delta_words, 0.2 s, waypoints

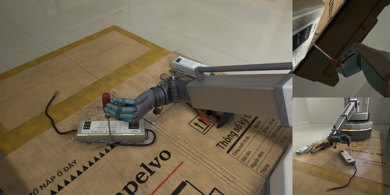R -109 499 482, -100 -7 4, -3 -13 -99, 15, tips 12 31 124, 22 61 122, 3 62 126, -12 61 118, -28 52 107. Camera 655, 0 68 73, 100 0 0

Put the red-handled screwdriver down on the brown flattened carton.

R away 1 close 15t509552467i497471487m502476489r500496499l500500500
